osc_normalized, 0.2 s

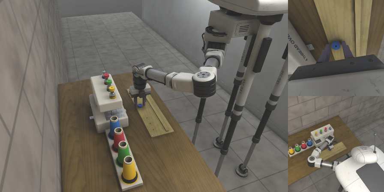R 647 -44 29, 0 -1 -100, -100 1 0, 37. Base. Camera 949 869 775, -27 -77 -58, -94 33 0

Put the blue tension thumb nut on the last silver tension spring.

[0.000, 0.000, 0.000, 0.000, 0.000, 0.000, 1.00, 0.000, 0.000, 0.000]
